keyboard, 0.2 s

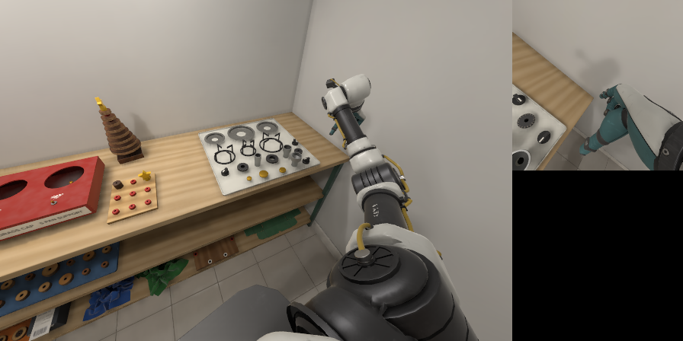R 376 387 660, -9 99 10, 82 2 58, 72, tips 15 -12 123, 15 106 124, 6 44 75, -10 40 66, -21 39 60. Base. Head -36 41. Camera 611, 2 70 71, 100 -3 0

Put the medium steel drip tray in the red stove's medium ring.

> a9 f30 s6 k3 e5
